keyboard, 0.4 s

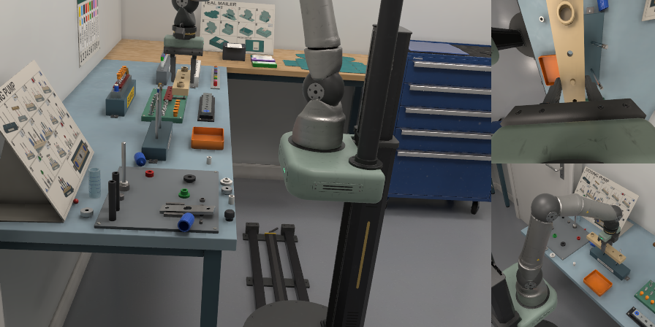R -156 394 1627, 0 100 0, -100 0 -5, 44. Base. Camera 598, 3 37 93, 100 -7 0

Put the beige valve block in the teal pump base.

> a42 s2 x10
